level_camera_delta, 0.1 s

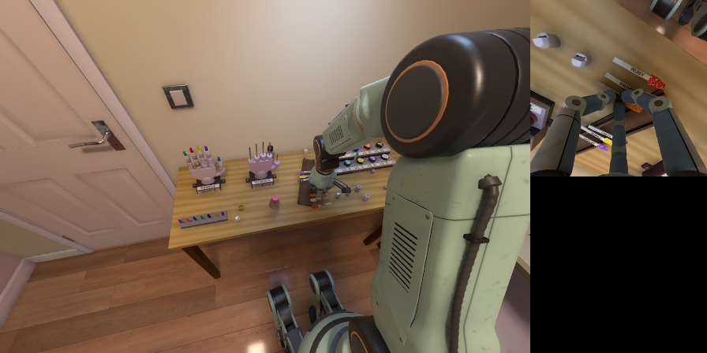R 214 590 402, 12 99 4, -97 13 -19, 11, tips 0 -13 147, 11 7 147, -11 7 146. Base. Camera 1301, 0 77 63, 100 0 0

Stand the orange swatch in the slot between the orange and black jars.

R500500500500500500489t500505500i495497500m504497500 B500500500
